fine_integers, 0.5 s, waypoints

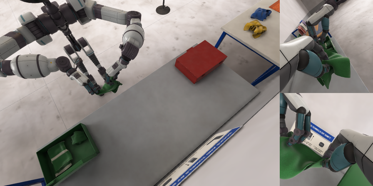R 770 -85 1206, 52 10 -85, 84 12 53, 0, tips 21 50 153, 28 67 156, 6 53 151. L 772 69 1195, 0 -18 -98, 1 98 -18, 4, tips 23 -60 150, 31 -85 154, 5 -84 153. Base. Camera 1300 -29 1988, -38 20 -90, 60 80 -7
77021,-8544,120637,17868,20661,6122,0,2077,4995,15330,2813,6698,15595,557,5343,15057,77172,6942,119508,82,31259,-2853,400,2304,-5979,15006,3063,-8477,15385,537,-8362,15343,0,0,0

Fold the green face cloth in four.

76963,-9177,123066,20627,20721,3283,0,2580,8178,13905,2886,4091,14444,682,4980,14809,77073,6917,117870,-888,31175,-3183,0,2514,-8015,13962,2984,-6771,14894,589,-7641,15066,11,1,-1
